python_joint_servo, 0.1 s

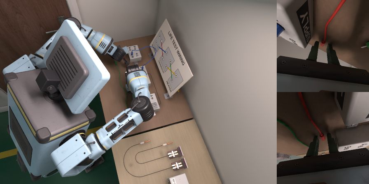R joints 126 5 -117 77 -76 101 -1, 489 -112 16, -21 -53 -82, 93 -37 0, 24. L joints 128 25 -124 90 -120 82 -33, 632 267 21, 44 55 -72, -89 35 -28, 24. Torso joints 392. Base. Camera 152 -481 1169, 30 32 -90, 79 -61 4
right.servo_j([2.192, 0.084, -2.049, 1.351, -1.325, 1.763, -0.012])
right.gripper.move(0.024)
left.servo_j([2.241, 0.437, -2.163, 1.562, -2.101, 1.433, -0.567])
left.gripper.move(0.024)
torso.move(0.392)
base.move(0.000, 0.000, 0.000)

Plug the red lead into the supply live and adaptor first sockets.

right.servo_j([2.181, 0.083, -2.054, 1.345, -1.330, 1.754, -0.015])
right.gripper.move(0.002)
left.servo_j([2.231, 0.430, -2.164, 1.546, -2.101, 1.425, -0.571])
left.gripper.move(0.002)
